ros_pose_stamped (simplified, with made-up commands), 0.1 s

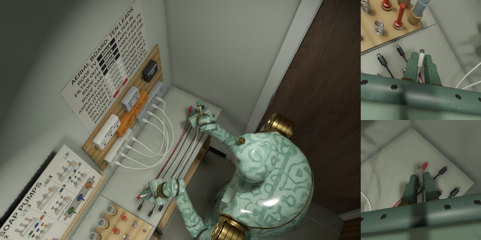R 478 -257 126, 55 -45 -71, -54 -84 12, 14. L 480 234 128, 63 37 -69, 69 -67 27, 14. Base. Camera 171 392 1593, 22 -36 -91, -87 -49 -2
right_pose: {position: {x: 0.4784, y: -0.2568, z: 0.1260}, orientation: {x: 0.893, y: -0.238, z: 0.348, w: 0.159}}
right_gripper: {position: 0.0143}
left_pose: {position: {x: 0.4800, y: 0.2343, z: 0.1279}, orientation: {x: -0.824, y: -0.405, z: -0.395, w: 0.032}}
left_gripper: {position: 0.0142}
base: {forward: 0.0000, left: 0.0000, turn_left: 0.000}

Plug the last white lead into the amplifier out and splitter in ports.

right_pose: {position: {x: 0.4877, y: -0.2548, z: 0.1465}, orientation: {x: 0.899, y: -0.207, z: 0.348, w: 0.167}}
right_gripper: {position: 0.0002}
left_pose: {position: {x: 0.4975, y: 0.1998, z: 0.1602}, orientation: {x: -0.837, y: -0.367, z: -0.405, w: -0.027}}
left_gripper: {position: 0.0003}
base: {forward: -0.0001, left: 0.0000, turn_left: 0.000}
